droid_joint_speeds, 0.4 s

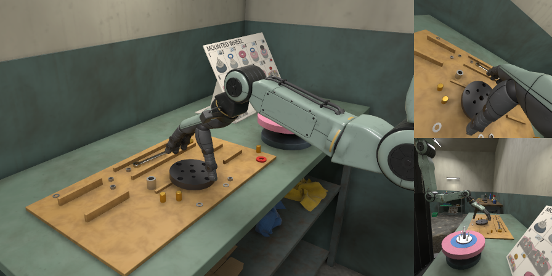R joints -12 -1 104 1 -65 5, 563 127 61, 0 7 -100, 99 14 1, 115, tips 20 -9 149, 31 151 136, 5 153 144, -18 147 138. Torso joints 789. Base. Camera -116 556 493, 75 -52 -41, -57 -83 0

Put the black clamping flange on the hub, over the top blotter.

[0.00, 0.00, -0.03, 0.00, 0.03, -0.01, 0.00, 0.000, 0.000, 0.000, 0.000, 0.000, 0.000, 0.000, 0.000, 0.000, 0.000, 0.000, 0.000, 0.000, 0.000, 0.000, 0.000]
